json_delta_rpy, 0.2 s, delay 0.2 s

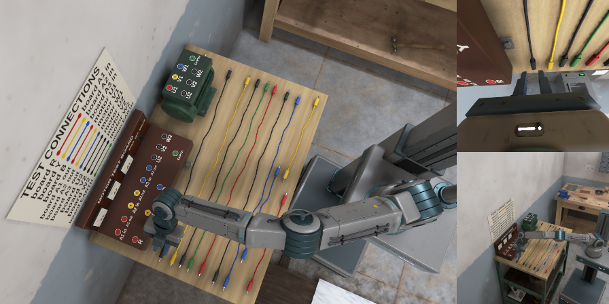R 529 -577 48, 56 9 -83, -17 99 -1, 23. Base. Camera 440 -411 1171, -25 -12 -96, -49 87 2

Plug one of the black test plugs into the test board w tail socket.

{"arm": {"position": {"x": 4.0, "y": 2.2, "z": -9.7}, "rotation": {"roll": 0.5, "pitch": -2.9, "yaw": 0.9}}}
